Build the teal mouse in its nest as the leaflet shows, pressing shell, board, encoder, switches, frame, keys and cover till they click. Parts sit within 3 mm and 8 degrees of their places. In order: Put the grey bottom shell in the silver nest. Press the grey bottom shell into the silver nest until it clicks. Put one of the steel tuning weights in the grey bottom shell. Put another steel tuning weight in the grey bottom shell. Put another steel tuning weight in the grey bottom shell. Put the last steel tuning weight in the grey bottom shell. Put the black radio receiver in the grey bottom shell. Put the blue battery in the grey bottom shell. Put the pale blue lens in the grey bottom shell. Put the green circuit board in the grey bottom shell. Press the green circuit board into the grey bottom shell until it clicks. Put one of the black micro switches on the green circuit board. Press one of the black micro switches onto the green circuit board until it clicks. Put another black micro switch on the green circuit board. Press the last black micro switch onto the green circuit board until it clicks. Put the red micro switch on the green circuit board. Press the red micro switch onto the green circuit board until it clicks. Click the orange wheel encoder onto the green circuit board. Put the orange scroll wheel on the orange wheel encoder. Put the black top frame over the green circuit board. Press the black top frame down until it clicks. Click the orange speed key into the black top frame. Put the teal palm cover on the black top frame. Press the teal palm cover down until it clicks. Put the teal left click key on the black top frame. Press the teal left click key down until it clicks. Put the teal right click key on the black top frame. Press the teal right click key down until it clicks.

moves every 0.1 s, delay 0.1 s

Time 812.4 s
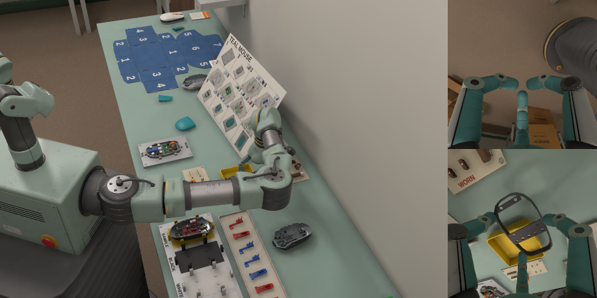C545 R533781502500600499448500414088t500446646i540522647m451528646e533716432 L327763544500600500593500462014t500515632i513492632m487493633e267704508

R434499529500432500500
R434499529500433501500
R434499529500433501500
R434498529500433501500
R434499529500433501500
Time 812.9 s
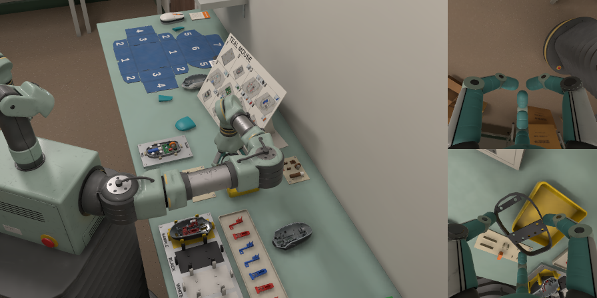C545 R503781516500600499549499413088t500446646i540522647m451528646e528713453 L327764545500600500593500462014t500515632i513492632m487493633e267704508

R435499529500433501500
R435499530500433501500
R435499529500432501500
R435499529501432501500
R435499528501433501500
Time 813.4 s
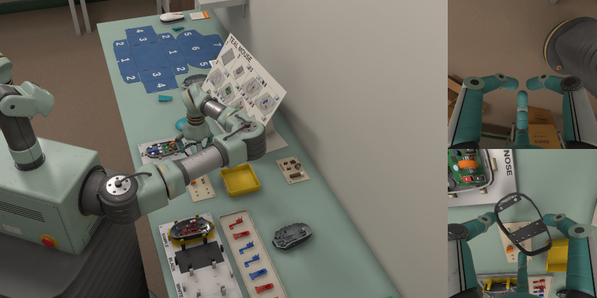C545 R476781529500600499600500490088t500446646i540522647m451528646e516710475 L327764545500600500593500462014t500515632i513492632m487493633e267704508

R438498528501436500500
R445499524500444500500
R455499519500454500500
R469499513500467501500
R482499508500479501500
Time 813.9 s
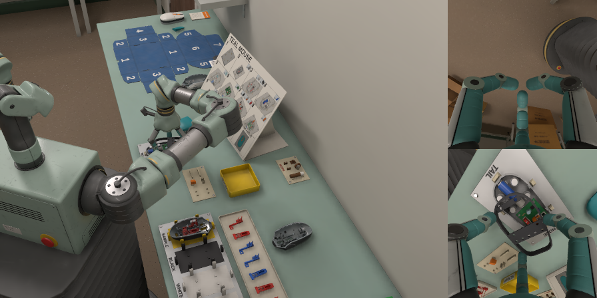C545 R453781540501600499575500566088t500446646i540522647m451528646e500707491 L327764545500600500593499462014t500515632i513492632m487493633e267704508

R492502503
R497504500501496500500
hold
hold
hold
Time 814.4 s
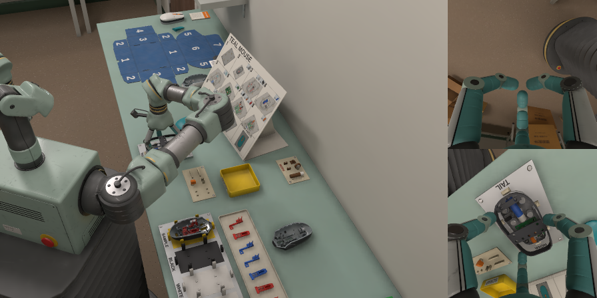C545 R450782541500600500566500575088t500446646i540522647m451528646e498707492 L327764545500600500593500462014t500515632i513492632m487493633e267704508

hold
R501499499
hold
R501501498500500501500
R501503497501500502500
R501505496
R501506497
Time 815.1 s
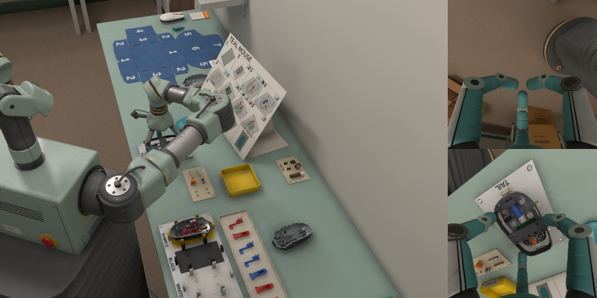C545 R450783541499600500566500575088t500446646i540522647m451528646e499708492 L327764545500600500593499462014t500515632i513492632m487493633e267704508

R501506498500500501500
R501506499
R501505499
R500504499
R500503498
